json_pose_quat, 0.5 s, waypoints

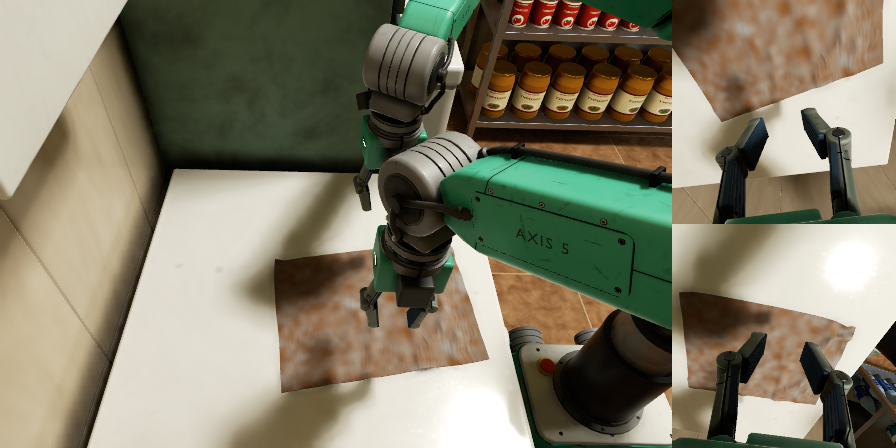R 553 -32 975, 1 0 -100, -99 -16 -1, 36. L 549 158 975, 4 2 -100, -100 -2 -4, 36. Base. Camera 632 463 1491, -2 -65 -76, -100 -1 3
{"right": {"position": [0.553, -0.032, 0.975], "rotation": [0.001, -0.763, 0.647, -0.004], "gripper": 0.036}, "left": {"position": [0.549, 0.158, 0.975], "rotation": [0.020, -0.714, 0.700, -0.007], "gripper": 0.036}, "base": [0.000, 0.000, 0.000]}

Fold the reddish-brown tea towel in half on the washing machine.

{"right": {"position": [0.567, -0.033, 0.979], "rotation": [-0.002, -0.708, 0.706, 0.002]}, "left": {"position": [0.566, 0.157, 0.979], "rotation": [0.003, -0.708, 0.707, 0.000]}}
